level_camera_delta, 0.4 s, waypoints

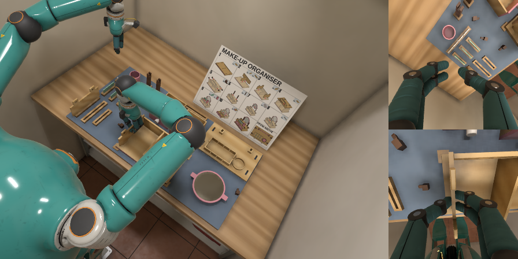R -89 925 570, 5 100 -4, 83 -7 -55, 0, tips 0 -8 144, 12 8 146, -12 8 146. L -173 775 843, -1 100 0, 8 0 -100, 16, tips 0 17 145, 12 -16 146, -12 -16 146. Base. Camera 1020, 15 84 53, 98 -17 0

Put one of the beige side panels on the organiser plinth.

R501502501t500527483i500477488m500477488 L500500500500500500501t500499500i500500500m500500500
